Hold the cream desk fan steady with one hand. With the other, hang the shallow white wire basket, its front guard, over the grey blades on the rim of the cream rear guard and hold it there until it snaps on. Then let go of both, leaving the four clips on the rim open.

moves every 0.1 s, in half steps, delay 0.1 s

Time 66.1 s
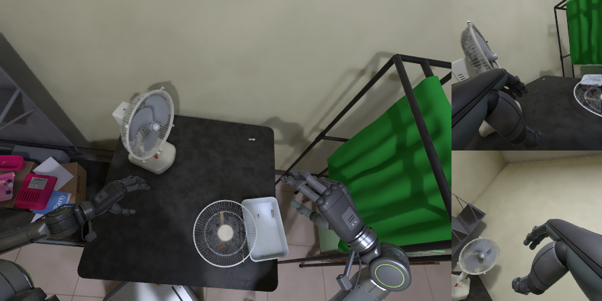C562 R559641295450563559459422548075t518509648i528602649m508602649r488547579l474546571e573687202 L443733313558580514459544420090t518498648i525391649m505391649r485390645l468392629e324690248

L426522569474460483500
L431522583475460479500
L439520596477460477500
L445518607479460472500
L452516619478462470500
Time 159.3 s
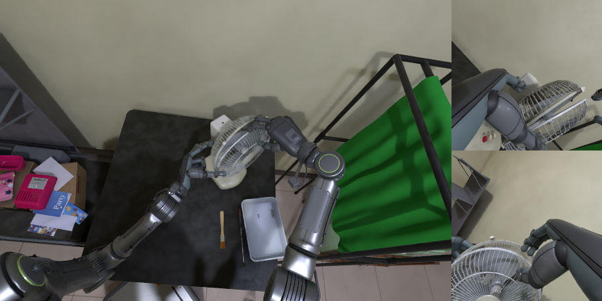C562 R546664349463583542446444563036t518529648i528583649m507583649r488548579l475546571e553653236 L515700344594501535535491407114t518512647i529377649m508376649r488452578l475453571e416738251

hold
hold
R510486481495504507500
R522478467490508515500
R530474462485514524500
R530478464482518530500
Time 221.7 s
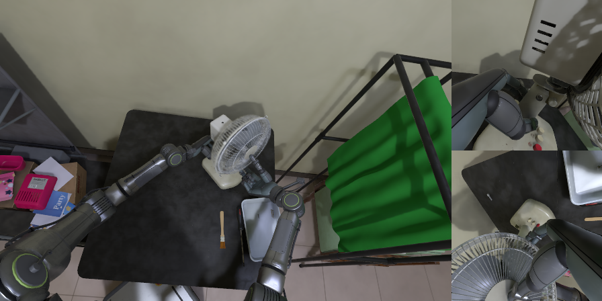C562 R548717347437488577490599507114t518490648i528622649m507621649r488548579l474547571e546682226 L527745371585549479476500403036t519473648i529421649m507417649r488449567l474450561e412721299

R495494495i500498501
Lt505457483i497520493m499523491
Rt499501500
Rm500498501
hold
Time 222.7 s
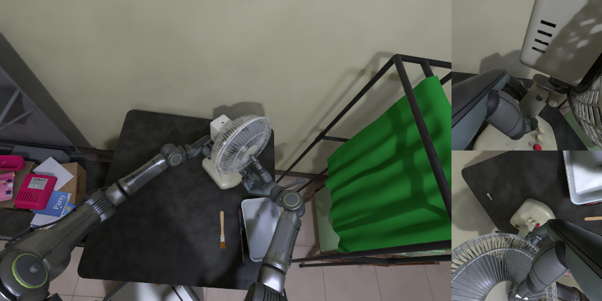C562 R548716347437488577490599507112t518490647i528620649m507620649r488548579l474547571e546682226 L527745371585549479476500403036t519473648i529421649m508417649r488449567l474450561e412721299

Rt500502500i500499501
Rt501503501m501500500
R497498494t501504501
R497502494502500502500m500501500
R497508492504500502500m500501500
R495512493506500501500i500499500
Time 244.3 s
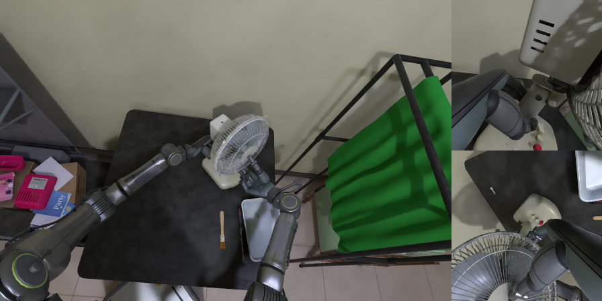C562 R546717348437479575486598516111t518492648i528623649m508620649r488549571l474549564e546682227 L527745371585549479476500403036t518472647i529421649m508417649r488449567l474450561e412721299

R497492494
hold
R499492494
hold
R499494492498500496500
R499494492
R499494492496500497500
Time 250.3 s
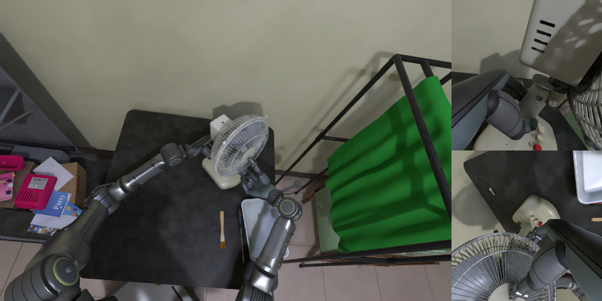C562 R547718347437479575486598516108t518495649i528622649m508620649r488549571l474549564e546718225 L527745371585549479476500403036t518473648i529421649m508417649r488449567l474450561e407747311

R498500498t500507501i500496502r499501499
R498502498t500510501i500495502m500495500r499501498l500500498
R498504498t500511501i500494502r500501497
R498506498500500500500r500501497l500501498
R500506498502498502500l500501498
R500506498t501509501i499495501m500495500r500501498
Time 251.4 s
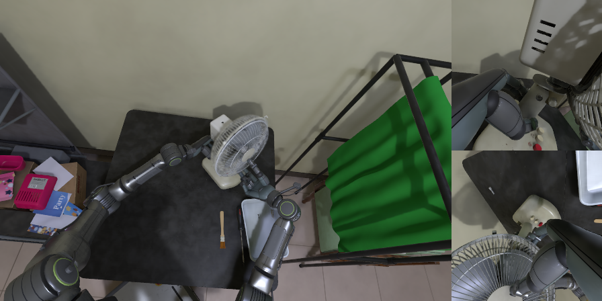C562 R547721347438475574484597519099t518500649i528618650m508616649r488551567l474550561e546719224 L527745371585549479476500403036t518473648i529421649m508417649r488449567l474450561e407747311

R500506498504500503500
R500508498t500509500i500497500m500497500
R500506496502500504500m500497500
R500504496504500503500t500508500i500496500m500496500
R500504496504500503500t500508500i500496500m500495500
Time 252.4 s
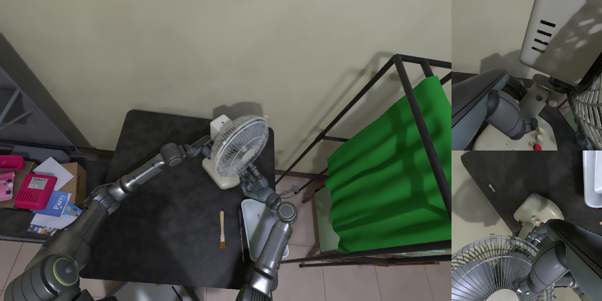C562 R547723347439467572479594525084t518508649i528610650m507609649r488551567l474550561e546720223 L527745371585549479476500403036t519473648i529421649m508417649r488449567l474450561e407747311

R498498498i500495500m500495499
R498498498t501509499m500495499
Rt500510499
Rm500496500
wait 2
R498500496500500500500
R498502496502500502500
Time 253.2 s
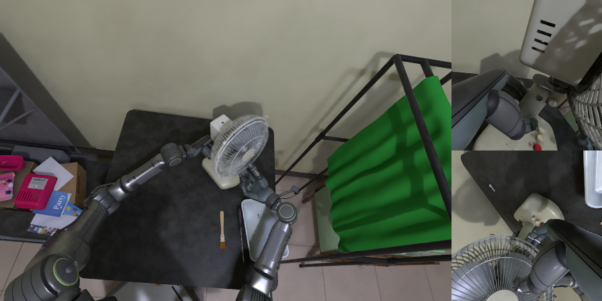C562 R547724347439466572478594526079t518510648i528607649m507606649r488551567l474550561e546720223 L527745371585549479476500403036t519473648i529421649m508417649r488449567l474450561e407747311

R498504496504500503500
R500504498506500503500t501511500i499493500m500493500
R500506498507500505500t501511500
R500506498507500505500t501511500i499493500m500494499
R500506496507500505500i500495500
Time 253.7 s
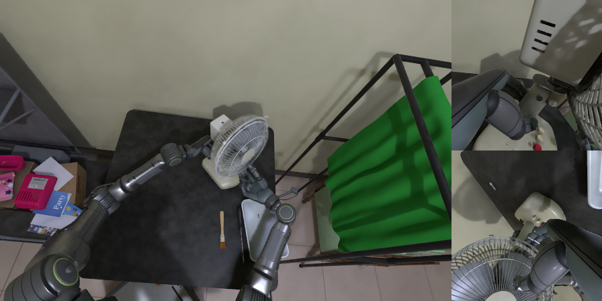C562 R547725347440461570475592530072t518513648i528604649m507602649r488551567l474550561e546721223 L527745371585549479476500403036t519473648i529421649m508417649r488449567l474450561e407747311

R500506496507500505500t501511499i500495500m500495499
R500506496507502505500t501511499i500495500m500495500
R500506496505502505500
Rt500510500i500494500m500494500
R500500498502500502500t500511499
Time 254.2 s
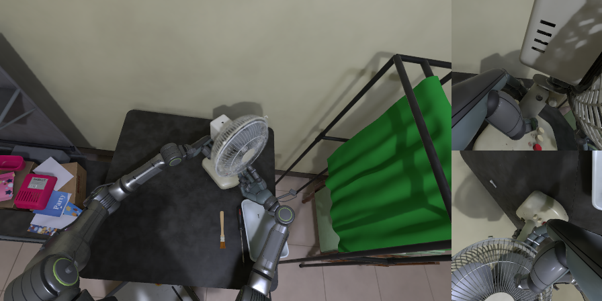C562 R547726346442455568471589534064t518517648i528600649m507598649r488551567l474550561e546722223 L527745371585549479476500403036t519473648i529421649m508417649r488449567l474450561e407747311

Ri500494500m500495499
hold
hold
hold
R498500496502500502500
R498502496504500503500
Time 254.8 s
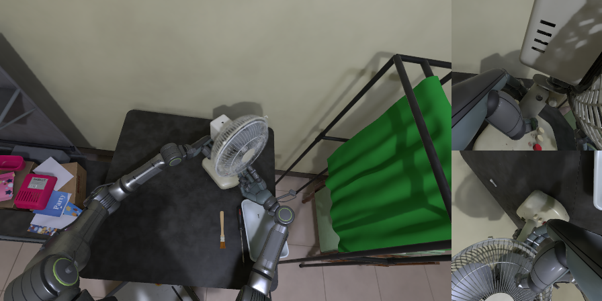C562 R547726346443454568470589535061t518518648i528598649m507597649r488551567l474550561e546721223 L527745371585549479476500403036t519473648i529421649m508417649r488449567l474450561e407747311

R498504496507500505500
R500504496509500505500
R502504496509500507500t501511499i500495499m500495499
R502504496509500507500e507490507
R501504494509500507500i500495499m500495499
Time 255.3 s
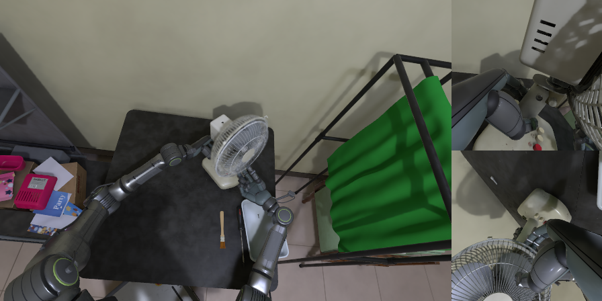C562 R547727346445448565467586540056t518521647i528596649m507595649r488551567l474550561e546721223 L527745371585549479476500403036t519473648i529421649m508417649r488449567l474450561e407747311

R503504494509500507500
R503502494t500509499i500495500m500494499
hold
R501500494
Rt501509499i500495500m500495500
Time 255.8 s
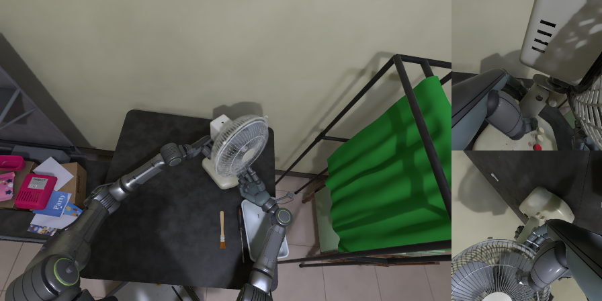C562 R548728346447442562463582544050t518524647i528593649m507592648r488551567l474550561e547720224 L527745371585549479476500403036t519473648i529421649m508417649r488449567l474450561e407747311

hold
hold
hold
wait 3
R499494494
R501492492
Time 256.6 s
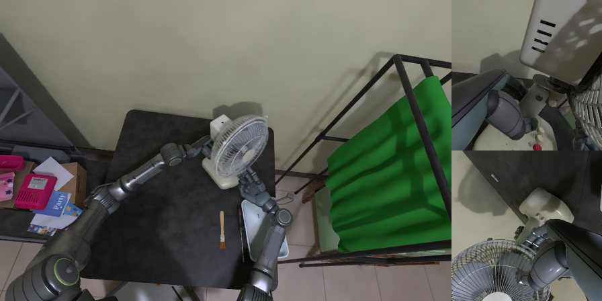C562 R548728346447442562463582544049t518525648i529592649m508592649r488551567l474550561e547720224 L527745371585549479476500403036t519473648i529421649m508417649r488449567l474450561e407747311

R503490490
R503490490m500494499
R503490488t500509499i499495500
R505486487
R505484487
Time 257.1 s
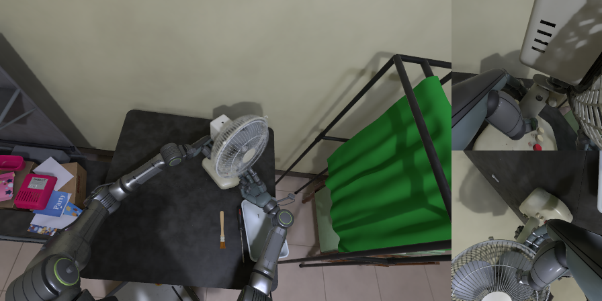C562 R549727345447442562463582544048t518526648i528591649m508591649r488551567l474550561e547722223 L527745371585549479476500403036t519473648i529421649m508417649r488449567l474450561e407747311

R506484487
R504484485t500506499i500496499
R505486487t500504499i500497499m500496499
R503488490t500502500i500498499m500498499r500500501l501499501
Rt500501500i500499500r500500502l501499502
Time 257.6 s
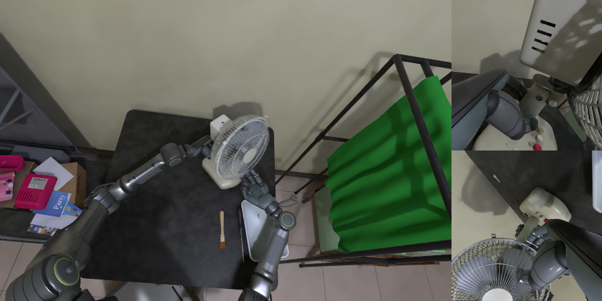C562 R551725343447442562463582544045t518527647i528591649m508589649r488551567l474550561e547724221 L527745371585549479476500403036t519473648i529421649m508417649r488449567l474450561e407747311

Rr500499503l501499503
Rt500502500i500498500r500499503
Rt500503500m500498500r500500501
Rt500504500i500496500m500497500
Rt500503500l500500499
Rt500502500i500498500m500498500
Rt500501500m500499500r500499501l500499501
Ri500499500m499500500
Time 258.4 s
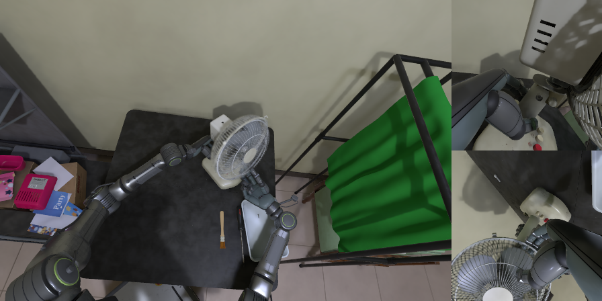C562 R551724342447442562463582544045t518527648i529591649m508588649r488550570l474548563e548724220 L527745371585549479476500403036t519473648i529421649m508417649r488449567l474450561e407747311

R498494496496500497500t500501500i500499500m500499500r500500501l500500501
R498494496491500493500t500499500i499500500m500500499r500501499l500501499
R496492498487500490500i500501500m500501500
R496490498486500488500i500499500m500499500
R496488500486500488500i500499500m500499500
R496490500489500489500t500499500i500501500m500501500
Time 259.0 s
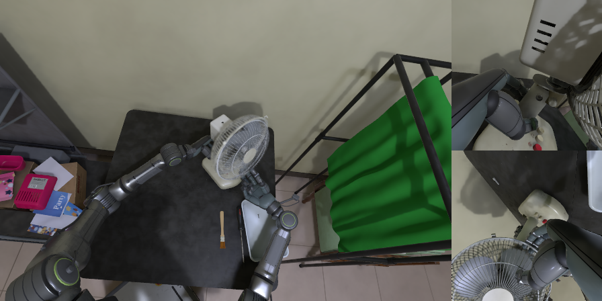C562 R551724342445448565467586540049t518525648i529593649m507590649r489550570l474549563e547725220 L527745371585549479476500403036t519473648i529421649m508417649r488449567l474450561e407747311

R496490500489500489500t500494500i500505500m500506500r500499501l501499501
R496490500489500491500t500496500i500502500m500503500r500499502l500500502
R496488500489500491500t501494500i500503499m500505499l500500502
R496490500491500493500t501495500m500502500r499501504l500500503
R496490500493500493500t501491500i499505500m500505500r499501504
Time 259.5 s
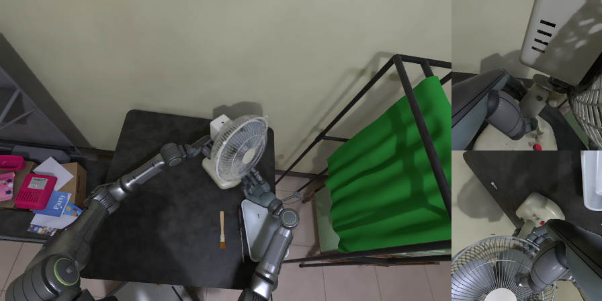C562 R550723343442457569472590533060t517519648i529597649m508595649r489549571l474548565e547724220 L527745371585549479476500403036t519473648i529421649m508417649r488449567l474450561e407747311

R496492500493500493500t500495500i499503500m500501500
R496492498493500493500t500496500i499506500m500504500r500500502l500500502
R496492498493500493500r500499502
R496492500493500495500t500498500i500505500m500504500l500500502
R496492500494500497500i500503500
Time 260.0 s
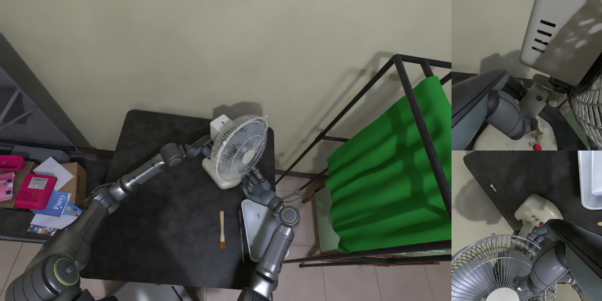C562 R549722344440464571477593528074t518511648i528605649m508600649r488550576l474548568e547723221 L527745371585549479476500403036t519472648i529421649m508417649r488449567l474450561e407747311

R496492500496500497500t500497500i500504500m500503500r500499501l501499501
R496492500496500497500i500502500r500499501
Rm500502500r500499501l501499501
Ri500499500r500499501
Ri500497501
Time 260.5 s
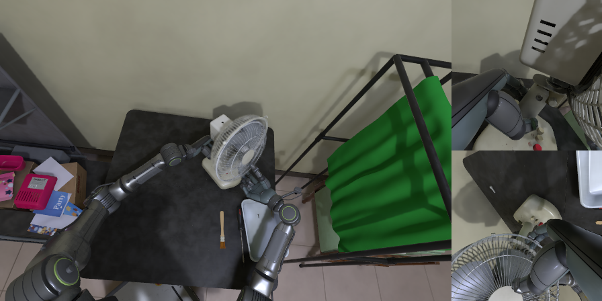C562 R549722345439468572479595525082t518508648i528611649m508604649r488548578l474547570e547722222 L527745371585549479476500403036t519472648i529421649m508417649r488449567l474450561e407747311

Rt500501500i500498501m500499500
Rt500505500i500495501m500497500r500500499
Rt500509500i500493501m500496500r500500496l501500497
Rt500508500
Rm500497500r500500496
R498496496t500504500m500499500r500500497l501501497
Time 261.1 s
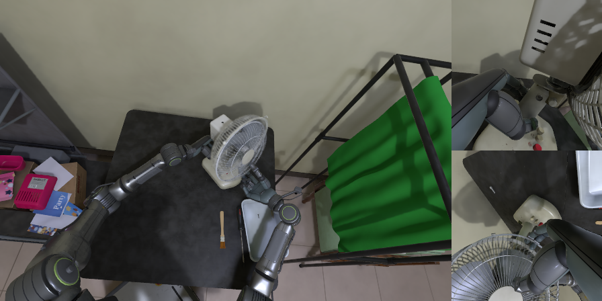C562 R549722345439468572479595524077t518511648i528609649m508601649r488548575l475547568e547722222 L527745371585549479476500403036t519472648i529421649m508417649r488449567l474450561e407747311

Rt500502500i499496500m500501500r500500497
R498494498t500501500i499497500r500501498l500501498
R500492498498500500500t499500500r500502499
R500492500m500501500r500501501l500500501
R502492500496500502500t500499500i500497500r500500502l500499502
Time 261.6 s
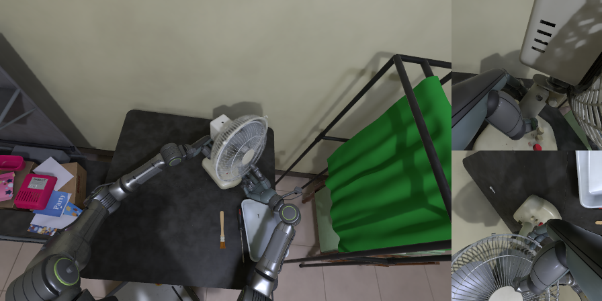C562 R549722345439468573479595524077t518510648i528609649m508601649r488549572l475548565e547722222 L527745371585549479476500403036t519472648i529421649m508417649r488449567l474450561e407747311

R502490500r500500503l500499503
R502490500496502502500i500498500
R500492498498502502500t501500500r500500502
Rl501500501
hold
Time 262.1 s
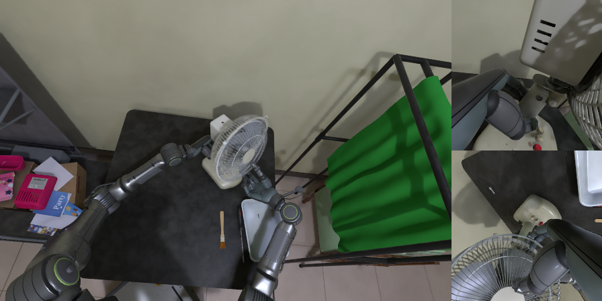C562 R550721345440469574478595522079t518509648i528610649m508602649r488548575l474547568e548721223 L527745371585549479476500403036t519472648i529421649m508417649r488449567l474450561e407747311

Rr500500501
Rl500500501
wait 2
R500496496498500498500i500499500
R498496498498500496500i500499500
R498494498496498497500t500499500i500501500m500501500l500500499
R498494498498498496500i500500501
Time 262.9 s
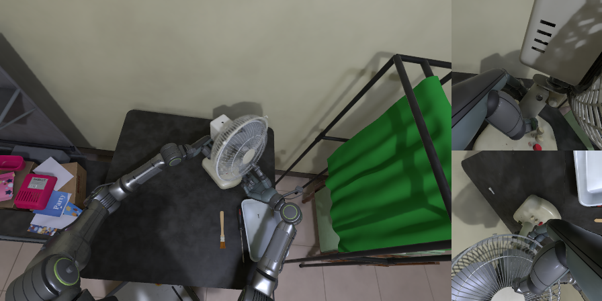C562 R550721345440470574479595522079t518509648i529610649m508602649r488548577l475547569e548721223 L527745371585549479476500403036t519472648i529421649m508417649r488449567l474450561e407747311

R496494498498500496500i500501500
R496494498497500494500i500499500
R496492498t500496500i500502500m500504500
R496492498495500495500t500497500i499501500m500503500l501500500
R494492501t500493500i499504500m500507500l501500501
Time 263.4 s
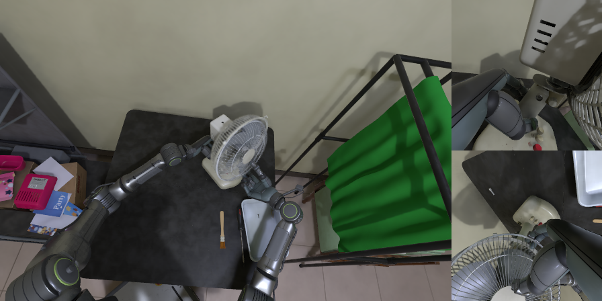C562 R549720346439472574481596520086t518506648i529614649m508605649r488548577l474547568e548720223 L527745371585549479476500403036t519472648i529421649m508417649r488449567l474450561e407747311

R494492501496500497500t500495500i499500500m500504500r500500501
R494492501498500496500t500492500i500502501m500506500l500500501
R496492498i500499501m500503500r500500501l500500501
R496492498500498496500t500493500i500502501m500505500r500500501
R496492498i499501501m500506500l500499501
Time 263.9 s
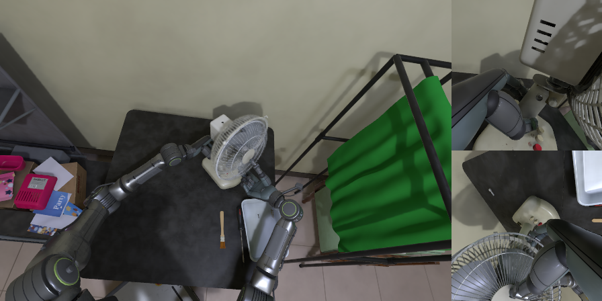C562 R548719346438476575483597518102t518496648i528619649m508612649r488548578l475547570e547719224 L527745371585549479476500403036t519472648i529421649m508417649r488449567l474450561e407747311

Rt500498500i499502501
R498494498500500498500i499501500l500500501
Ri499498501
Ri499497501
Rt500501500i500499500
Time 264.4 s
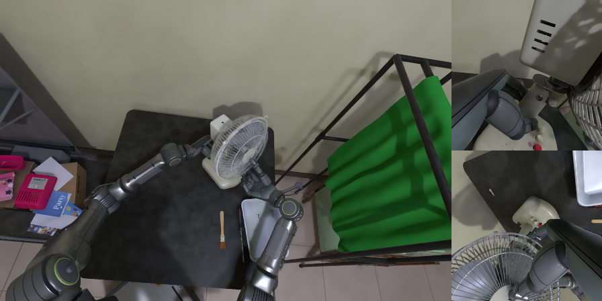C562 R548719346437477574485597517110t518493648i528625648m508618649r489548578l474547571e547718225 L527745371585549479476500403036t519473648i529421649m508417649r488449567l474450561e407747311

Rt500506501i500497501m500497500r500500499l501500498
Ri500496501r500500496l501500497
Rt500506501i500495502m500496500
Rr500500496l500500497
hold
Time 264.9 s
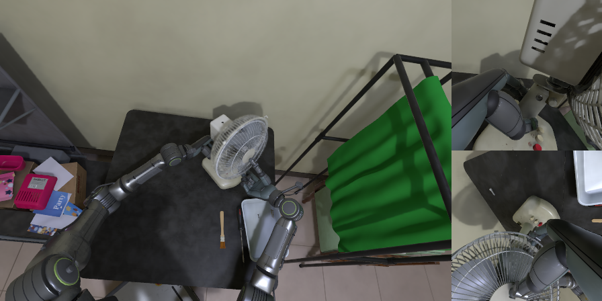C562 R548719346437477574485597517105t518497649i529625648m508614649r489548575l475547568e547718225 L527745371585549479476500403036t519472648i529421649m508417649r488449567l474450561e407747311

R498496498t500501500m500501500r500500499l500500499
R496496500t500497500m500504500r500500502l500500502
R496496500498500498500t500493499i500497501m500508500r500500505l500500504
R494494501t501495500i500495501m500505500
R496494500t501493499i499497501m500506500
R496494500i499499501m500504500
